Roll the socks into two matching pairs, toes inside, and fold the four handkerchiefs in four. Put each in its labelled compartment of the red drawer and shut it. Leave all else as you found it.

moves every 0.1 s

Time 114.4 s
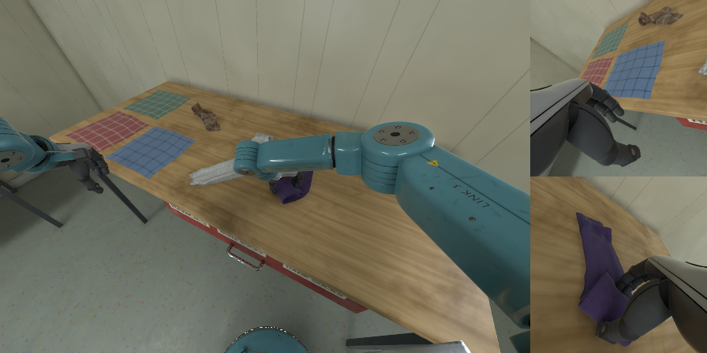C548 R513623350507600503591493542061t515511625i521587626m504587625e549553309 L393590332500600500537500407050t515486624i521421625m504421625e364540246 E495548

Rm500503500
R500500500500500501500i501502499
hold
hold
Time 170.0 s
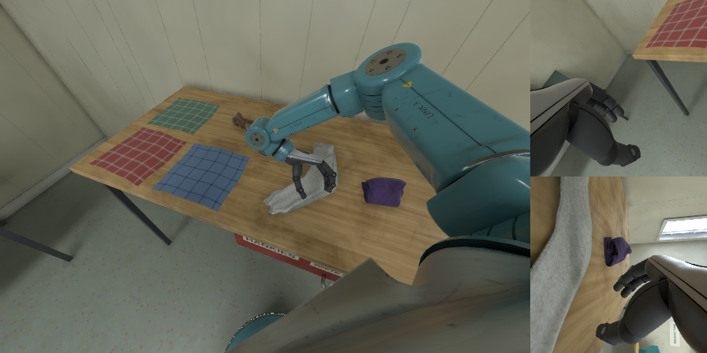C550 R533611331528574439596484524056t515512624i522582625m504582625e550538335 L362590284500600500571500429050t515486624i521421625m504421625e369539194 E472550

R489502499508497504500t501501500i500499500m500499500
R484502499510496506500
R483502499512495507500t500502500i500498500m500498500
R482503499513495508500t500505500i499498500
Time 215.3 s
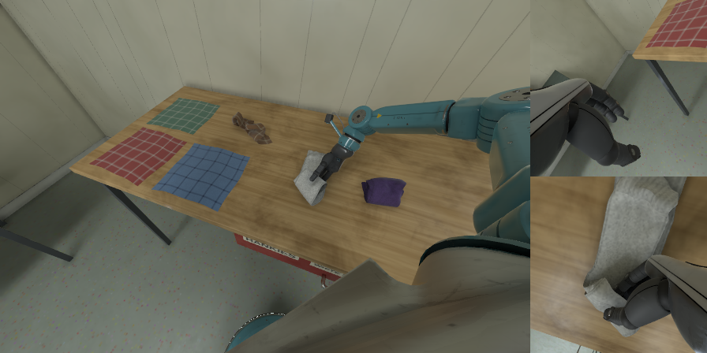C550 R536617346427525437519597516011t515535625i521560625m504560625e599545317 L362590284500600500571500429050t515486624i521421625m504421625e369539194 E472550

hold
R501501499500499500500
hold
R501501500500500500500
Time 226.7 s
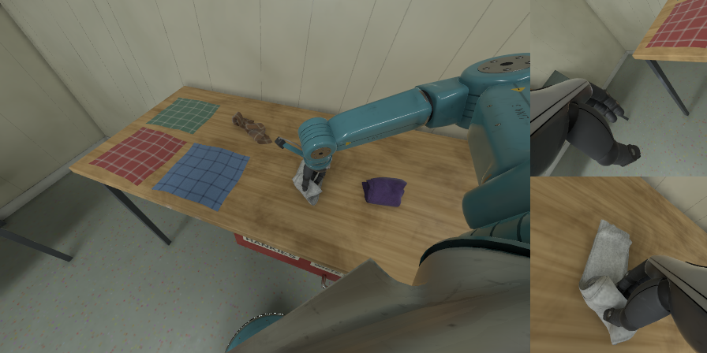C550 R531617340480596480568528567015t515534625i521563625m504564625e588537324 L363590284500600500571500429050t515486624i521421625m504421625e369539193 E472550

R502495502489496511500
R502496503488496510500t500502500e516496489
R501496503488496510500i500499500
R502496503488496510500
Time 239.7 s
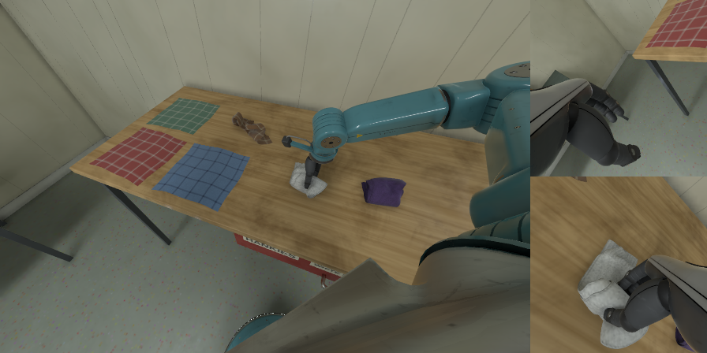C550 R531616343484592464539540583016t515534624i521564625m504566625e595537320 L362590284500600500571500429050t515486624i521421625m504421625e369539194 E472550

R501496503486498506500
R501496503486497506500t500506499i500497500m500498500
R501497504485497506500t500507498i500496499
R501498504485497506500i500497499
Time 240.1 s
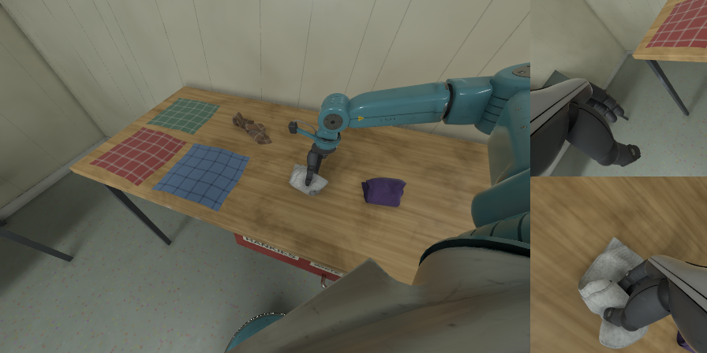C550 R531614344478580445531560574014t516535624i521563625m504565625e596537319 L362590284500600500571500429050t515486624i521421625m504421625e369540194 E472550

R501498504485497506500t500504499i500498500
R501499503486497506500t500502499i500499500
R501500504486497506500i500499500m500499500
R501502504486497505500t500501500i500499500e488501508
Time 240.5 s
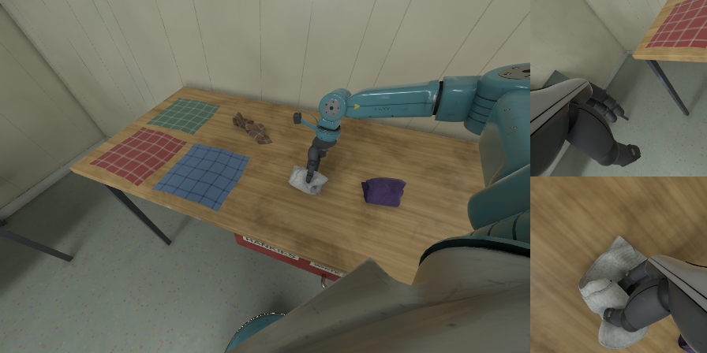C550 R531614344474564428522577560016t516534624i521564625m504565625e594538321 L362590284500600500571500429050t515486624i521421625m504421625e369540194 E472550

R500503503486497505500
R500503503486497504500t500501500m501500500
R500504503487496504500i500499500
R500504504488496504500
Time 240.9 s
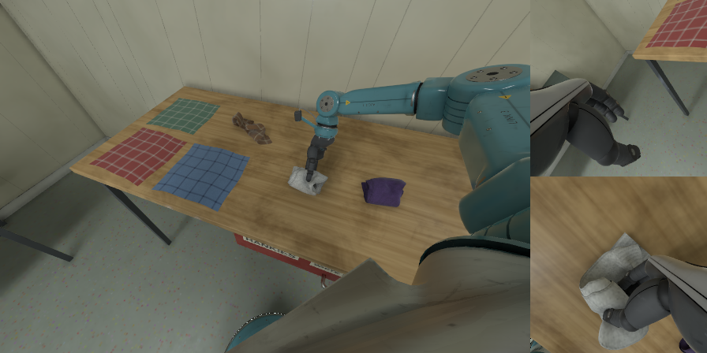C550 R531614345474547415514588545017t516533624i521564626m504566625e587541325 L362591284500600500571500429050t515486624i521421625m504421625e369540194 E472550

R500504504488497504500
R500504503489497503500
R499505504490497503500
R499508506491496502500
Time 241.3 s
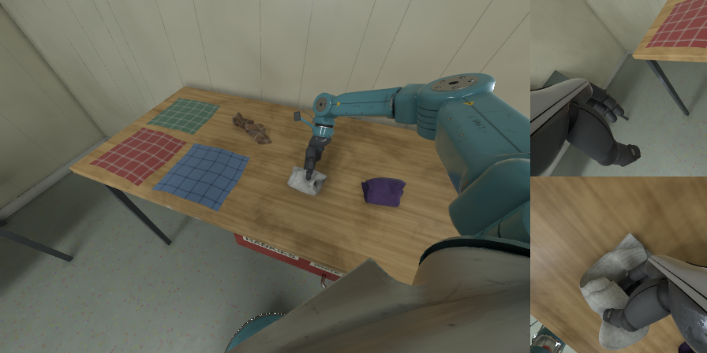C550 R531616347476531408507595530017t516533624i521564626m505566625e579545329 L362591284500600500571500429050t515486624i521421625m504421625e369540194 E472550

R500509507493496502500
R500505504496497501500
hold
hold
hold
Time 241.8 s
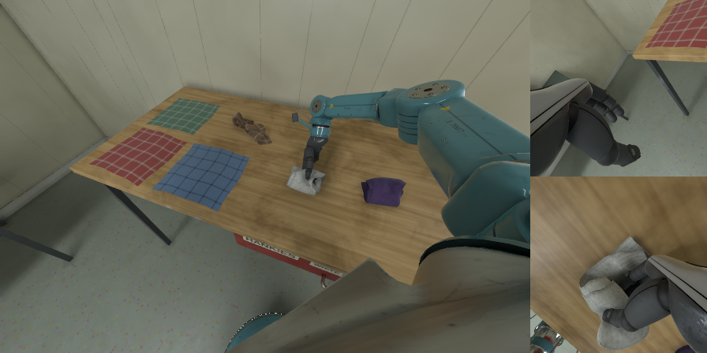C550 R531617348479526406505596526016t516533625i521564626m505563625e573549331 L362591284500600500571500429050t515486624i521421625m504421625e369540194 E472550

hold
R501499502502500499500m500502500
R501496504505500499500t499499500i500500499
R501496505508500499500t499496500i500502500m500503500
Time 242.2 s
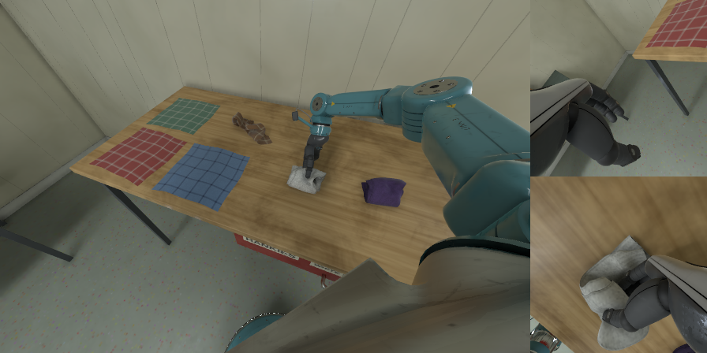C550 R531616349480531407507595531018t516532625i521565625m504565625e574548330 L362591284500600500571500429050t515486624i521421625m504421625e369540194 E472550

R501497504508500498500i500501500m500501500
R501498504509500498500t500495499i500502500m500502500
R501499504510500498500
R501498504510500498500t500497500i500502500m500502500
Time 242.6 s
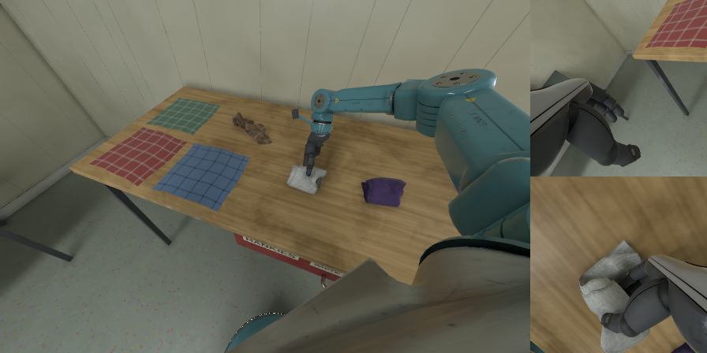C550 R532616351481545412510590543026t515526624i521567625m504567625e578544329 L362591284500600500571500429050t515486624i521421625m504421625e369540194 E472550

R501498503511500498500i500502500m500502500
R501498503511500498500
R500499502511500498500t500499500i500502500m500502500
R500499502512500498500t500499500
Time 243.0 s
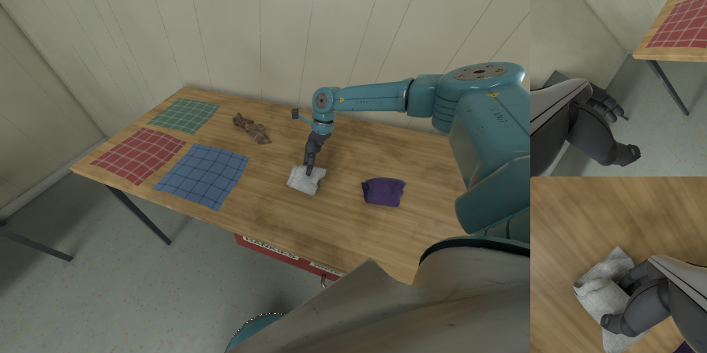C550 R532616353483559421512581558030t515525624i521569625m504570625e583541327 L362591284500600500571500429050t515486624i521421625m504421625e369540194 E472550

R501499502512500497500t500498500i500502500
R501499502512500497500m500501500e511490494
R500499502513500498500t500498500m500502500
R500499502513500497500
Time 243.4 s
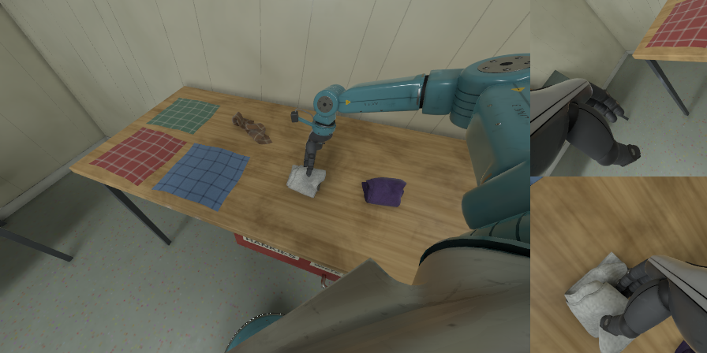C550 R533616354486573434515568572033t515523624i522571625m504571625e588537325 L363590284500600500571500429050t515486624i521421625m504421625e369539194 E472550

R501499502512500497500t500498500i500501500
R501500502512500497500
R500501502513500498500i500501500m500501500
R500501502512500498500
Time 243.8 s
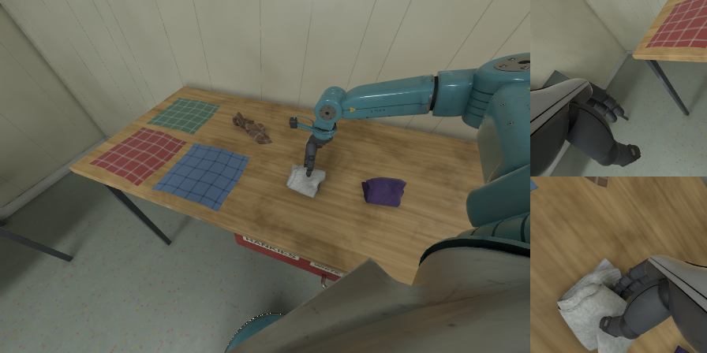C550 R533616355489585448518553583036t515522624i522572625m504572625e591536323 L362590284500600500571500429050t515486624i521421625m504421625e369539194 E472550

R500501502512500497500t500499500i500501500
R501502502512500497500
R501502501512500498500t500499500i500501500m500501500
R500502500511500498500
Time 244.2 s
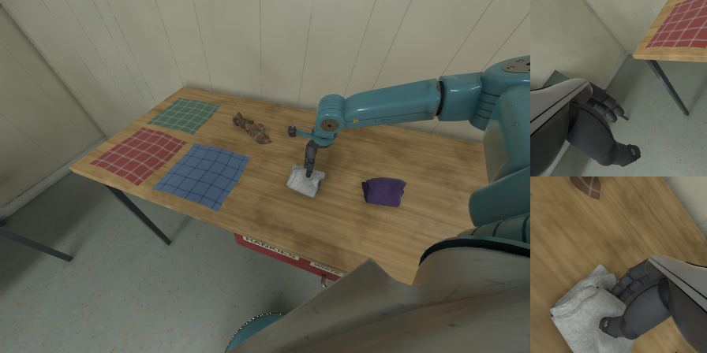C550 R533617357492593464519537591037t515521624i522573625m504573625e593536321 L362590284500600500571500429050t515486624i521421625m504421625e369539194 E472550

R499501500511500498500t500499500i500501500
R500501500510500498500
R500500499510500498500t500497500i499502500m500502500
R500493498509500498500t501494500i499506500m500506500
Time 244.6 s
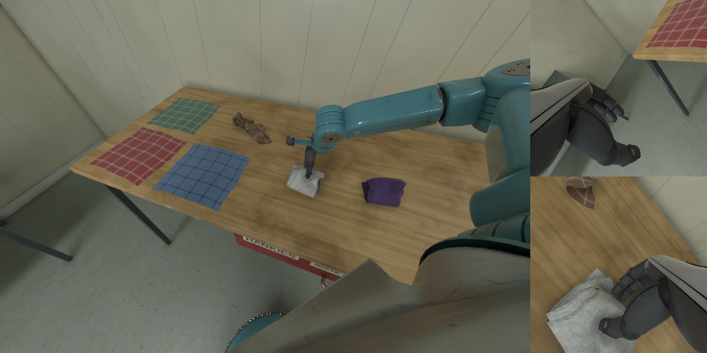C550 R533617357495598479520522595041t515519624i521575625m504575625e594536321 L362590284500600500571500429050t515486624i521421625m504421625e369539194 E472550

R500484498508500498500t501498500i500502500m500502500
R500477499507500498500t500494500i500506500m500506500
R499476499506500498500t500494500i500506500m500506500e504492497
R500484499504500499500t500494500e502493498
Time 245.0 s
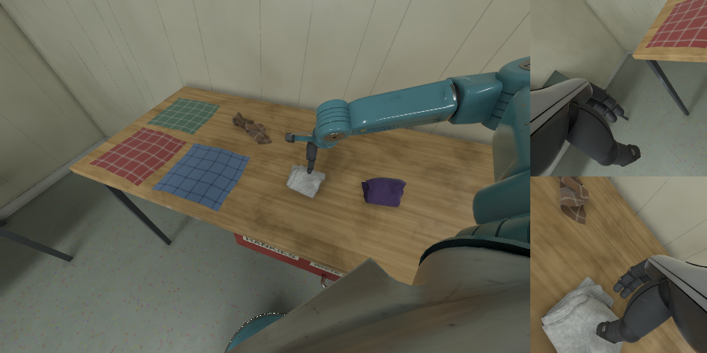C550 R533609357498599489521511597055t515512624i521582626m504582626e596535319 L362590284500600500571500429050t515486624i521421625m504421625e369540194 E472550

hold
hold
hold
R498501495501501500500t500498500i500502500m500502500
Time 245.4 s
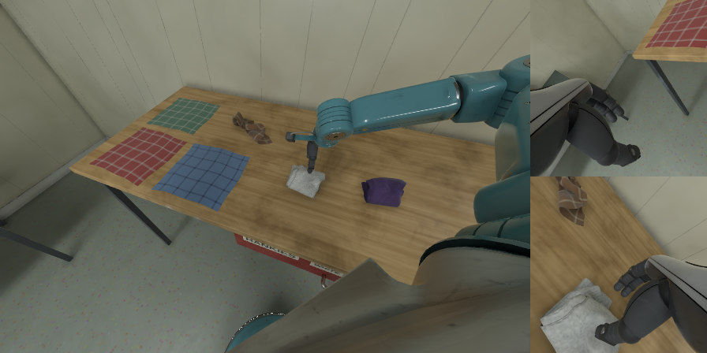C550 R533608357498599489521511597058t515510624i521583625m504584625e596534319 L362590284500600500571500429050t515486624i521421625m504421625e369539194 E472550

R496502489503502499500
R495503486504503499500t500496500i500504500m500504500
R495503485504503499500t500498500i500502500m500502500
R495504485504503499500t500495500i500505500m500505500
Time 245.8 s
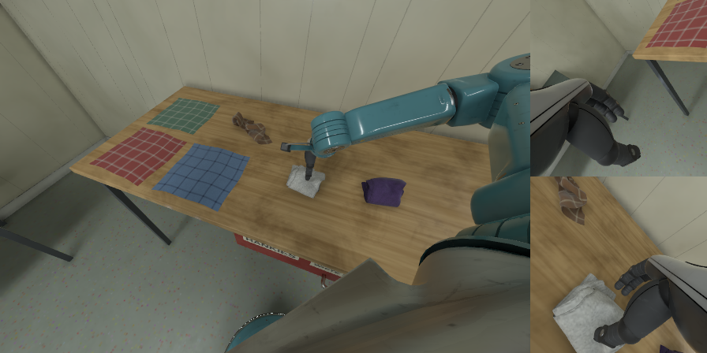C550 R531609351499600495525505597065t515507624i521587626m504587625e594534320 L362590284500600500571500429050t515486624i521421625m504421625e369539194 E472550

R495505486505504498500t500497500i500502500m500502500
R496506488505504498500t500494500i500506500m500506500
R496506491505503498500t500497500i500502500m500502500
R498507494506503498500t500495500i500505500m500505500
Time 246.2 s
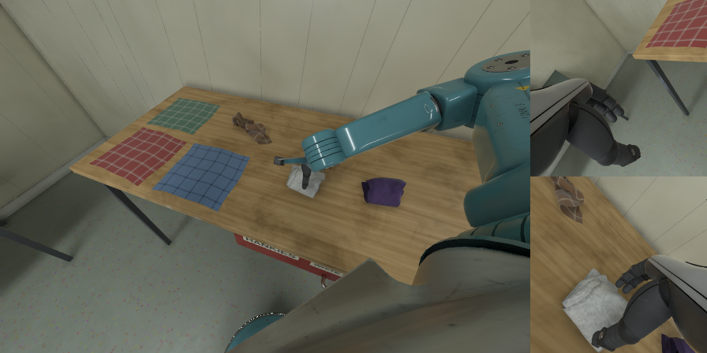C550 R530612347501600503530497595075t515502624i521592626m504592626e589536324 L362590284500600500571500429050t515486624i521421625m504421625e369540194 E472550

R499508496506502498500t500497500i500503500m500503500
R499509498506501498500t500497500i500503500m500503500
R499509498506500498500t500498500i500502500m500502500
R500510499506500498500
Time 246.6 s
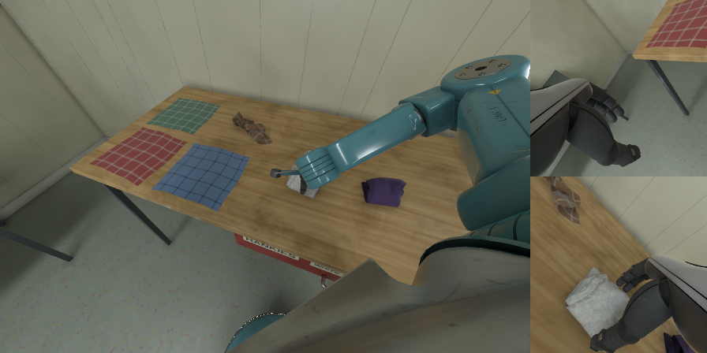C550 R529615346504599512531487594082t515498624i521595626m504595626e584539327 L362590284500600500571500429050t515486624i521421625m504421625e369539194 E472550

R500511499506500498500t501500500i500500499
R500511499t500501500i500499500
R500510500t500502500i500498500m500498500
R500510501498500501500t500504501i500497501m500499500
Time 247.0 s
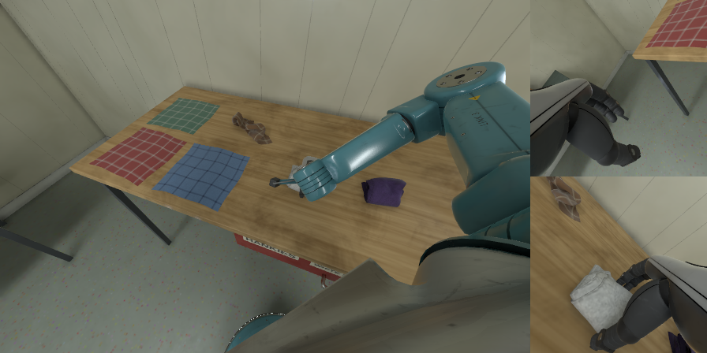C550 R529620346506599516531483593080t515499624i521594625m504595626e581542328 L362590284500600500571500429050t515486624i521421625m504421625e369539194 E472550

R500510502497500501500t500510501i500493501m500497500
R501506501498500501500t500502500i500499500m500499500
Rt500506500i500496500m500498500
Rt500495499i500503499m500500499
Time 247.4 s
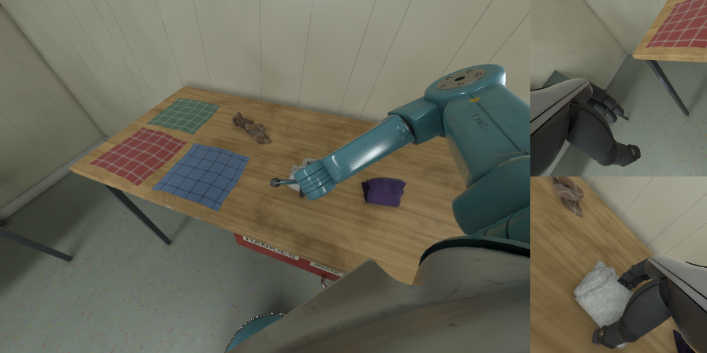C550 R530622347504599514531485594071t515506625i521590626m504593625e582543328 L362590284500600500571500429050t515486624i521421625m504421625e369540194 E472550

R500500500i500503499
Ri500504499m500501500
Rt500499500i500501500m500499501
Ri500499500
R500501500499500500500t500501500i500497500m500499500
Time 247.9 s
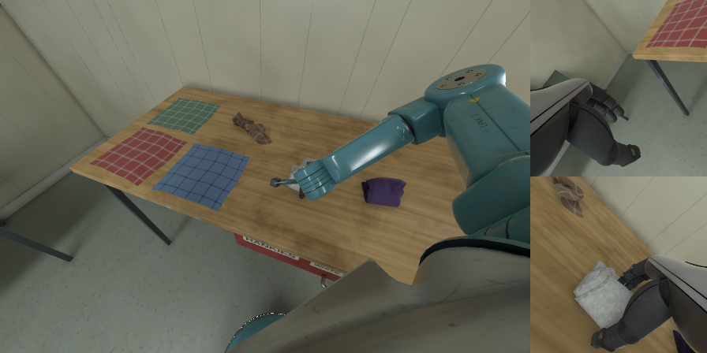C550 R530622347504599514531486594076t515501625i521593625m504593626e582543328 L362590284500600500571500429050t515486624i521421625m504421625e369540194 E472550

Rt500502500
R500501499t500510501i500493501m500497500
R499501499499500500500t500502500i500496501
Rt500506500i500494500
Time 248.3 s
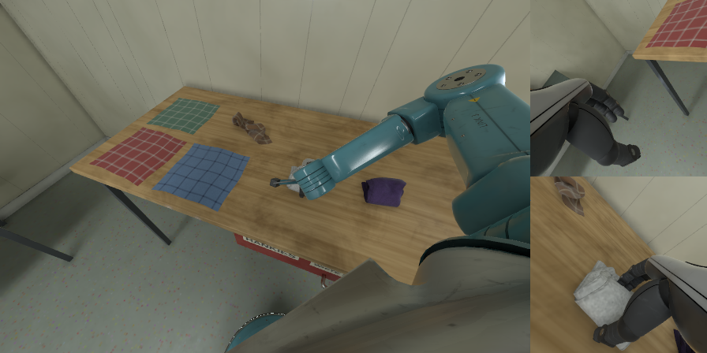C550 R529622346505599512531487594068t515507625i521588626m504590626e582543328 L362590284500600500571500429050t515486624i521421625m504421625e369540194 E472550

R500501499499500501500t500496499i500501500
Rt500502500i500497500m500495500
R500501499499500500500t500503500i500496500
R499500499499500500500i500496500m500495500
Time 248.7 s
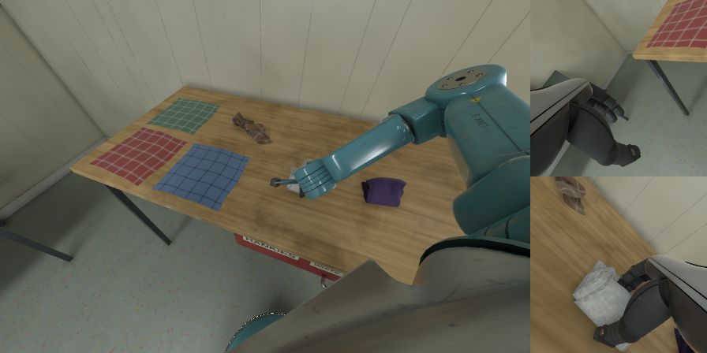C550 R529623346504599511531488594062t515509625i521585625m504586626e582543328 L362590284500600500571500429050t515486624i521421625m504421625e369540194 E472550

R499500499t500503500i500496500m500495500
Rt500503500i500495500m500495500
R500501499t500503500m500495500
Rt500504500i500495500m500495500
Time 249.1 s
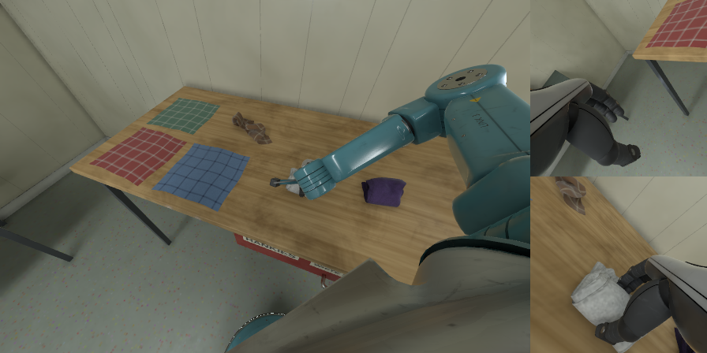C550 R529622345504599511532488594054t515512625i521581626m504581626e582543328 L362590284500600500571500429050t515486624i521421625m504421625e369540194 E472550

R499500498t500509500i500495500m500495500
Rt500504500i500495500m500494500
Rt500508500i500495500m500494500
R500501499t500504500i500495500m500494500
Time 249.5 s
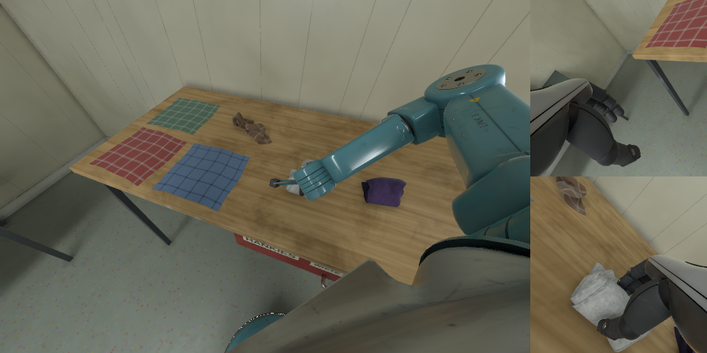C550 R529622345504599511532488594042t515519625i521576626m504575626e582543328 L362590284500600500571500429050t515486624i521421625m504421625e369540194 E472550

Rt500504500i500494500m500494500
R500500499t500504500i500494500m500494500
Rt500503499i500497499m500498499
Rt501519495i500488497m500493497
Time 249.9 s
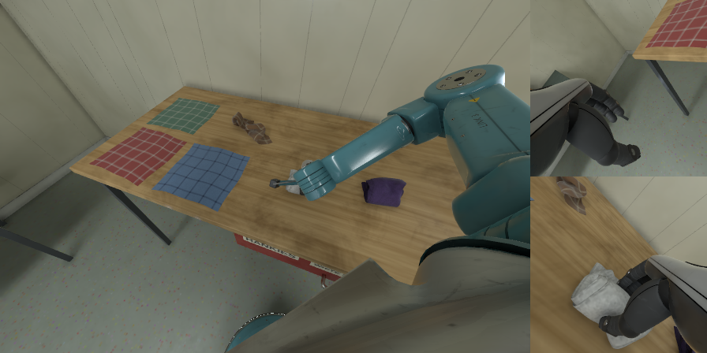C550 R529622345504599511532488594033t516522624i521570625m504571625e582543328 L362590284500600500571500429050t515486624i521421625m504421625e369540194 E472550

Rt502531490i499480494m500489496
Rt503530489i499481494m500489496
Rt502518493i500487496m500492498
Rt501511497i500491498m500495500
Rt501506499i500494499m500497500
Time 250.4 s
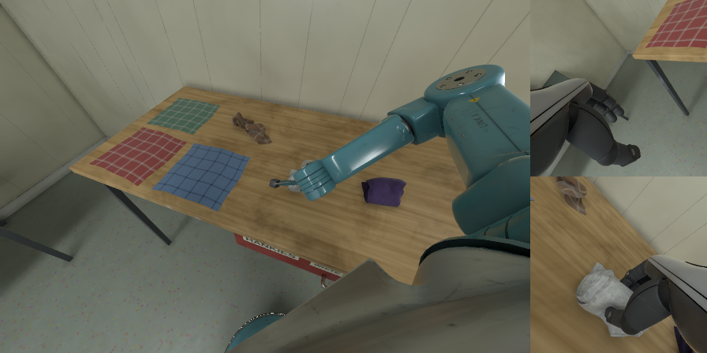C550 R529622345504599511532488594013t516535622i521563624m504564624e582543328 L362590284500600500571500429050t515486624i521421625m504421625e369540194 E472550

R500500500t500506499m500496500
R500499501498500501500t500504500i500496500m500497500
R500499501497500501500t500505499i500495499
R500499501497500501500i500495499
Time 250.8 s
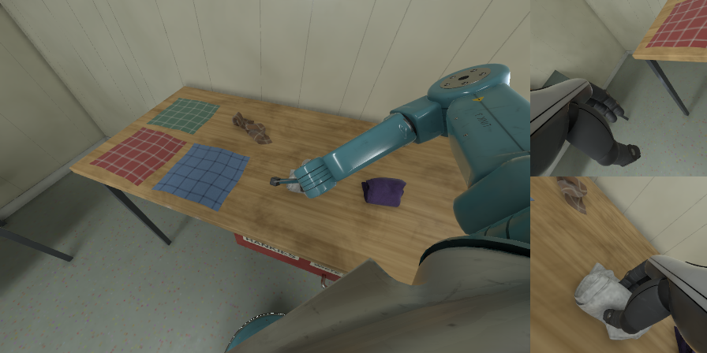C550 R529622345503600509532491594016t515532624i521563625m504564625e583542327 L362590284500600500571500429050t515486624i521421625m504421625e369540194 E472550

R500499501498500501500t500504499i500496499
R500499501t500503500i500497500
Rt500501500i500498500m500498500
Ri500499500
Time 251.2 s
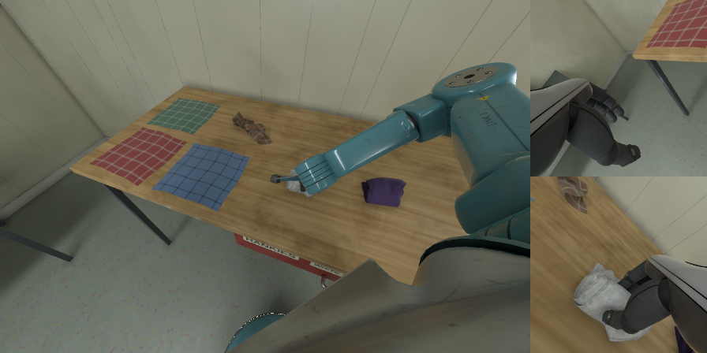C550 R529622345502600507532493595018t515530624i521563625m504563625e584541327 L362590284500600500571500429050t515486624i521421625m504421625e369539194 E472550

Rt500502500
hold
R500500499498500500500t500502500
R500499497495499501500
R499497495492499502500
R498496493490499503500
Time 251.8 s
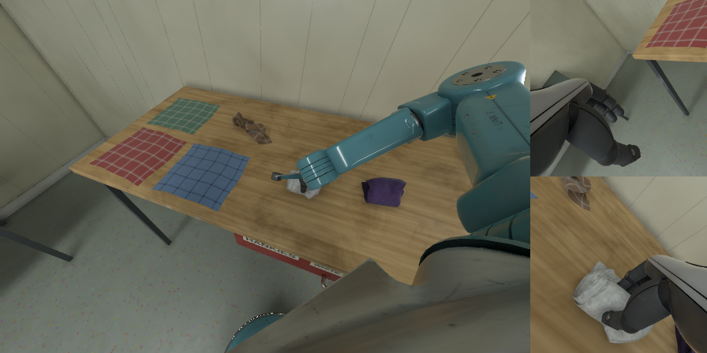C550 R529621344501600500531499595019t515529625i521563625m504563625e586540326 L362590284500600500571500429050t515486624i521421625m504421625e369539194 E472550

R497496493490499504500e508491496
R498497493489499504500e508493495
R498497493488500504500
R498497493487500504500
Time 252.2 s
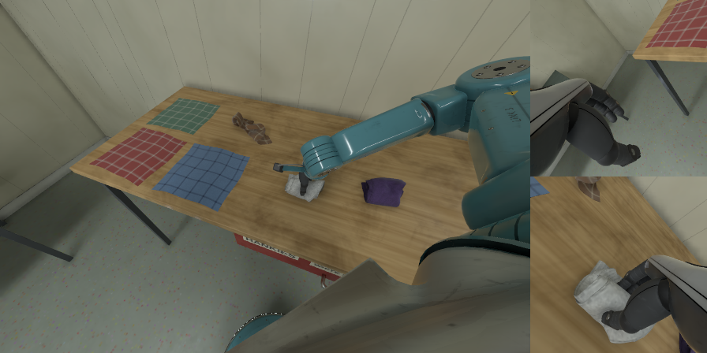C550 R527620340495599484530517594019t515529625i521563625m504563625e589538324 L362591284500600500571500429050t515486624i521421625m504421625e369540194 E472550

R498497494487499504500
R498497494486499504500
R499497494485500504500
R498497494485500504500
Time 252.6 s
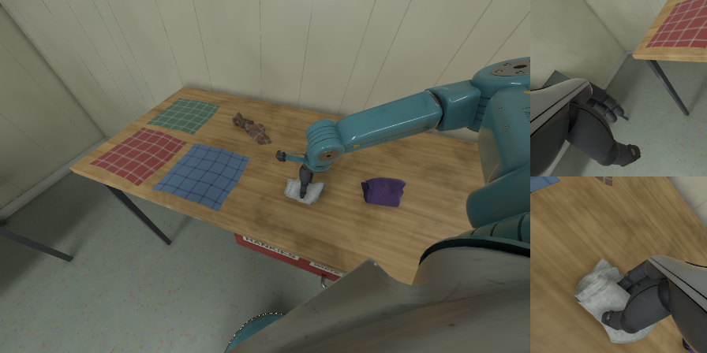C550 R526618336489593464527537589019t515529625i521563625m504563625e592537322 L362591284500600500571500429050t515486624i521421625m504421625e369540194 E472550

R498498495485499504500
R499499496485499505500
R499499497485500505500
R500499499485500504500
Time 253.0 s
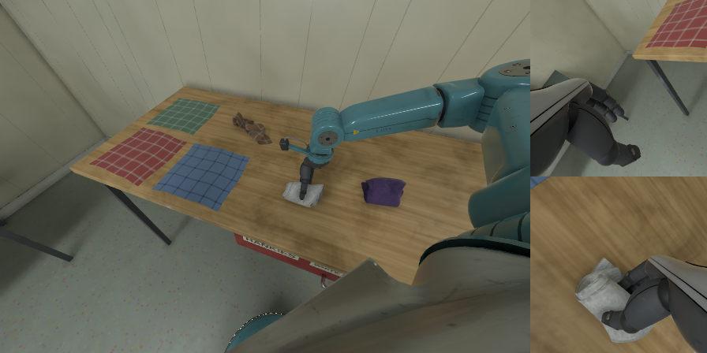C550 R525617334484582445523558578019t515529625i521563625m504563625e594537321 L362591284500600500571500429050t515486624i521421625m504421625e369540194 E472550

R500499500485499504500
R500500501485499505500
R500500502485499504500
R501500502486499504500
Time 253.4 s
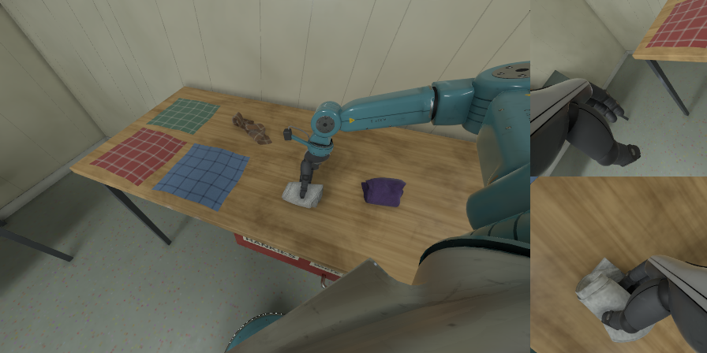C550 R525617333480566428518575564019t515529625i521563625m504563625e592538322 L362591284500600500571500429050t515486624i521421625m504421625e369540194 E472550

R501500502486500504500
R500501502486500504500
R500502502487499504500
R500502503488499503500
